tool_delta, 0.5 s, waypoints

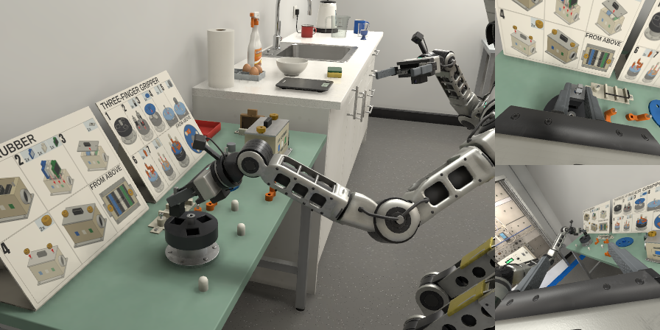R 416 286 1327, -81 7 -59, -56 25 79, 110. L -146 469 923, -79 55 27, 32 0 95, 24. Base. Camera 603, 0 39 92, 100 -1 0

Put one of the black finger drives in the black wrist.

R500500500 L491500506499499501476
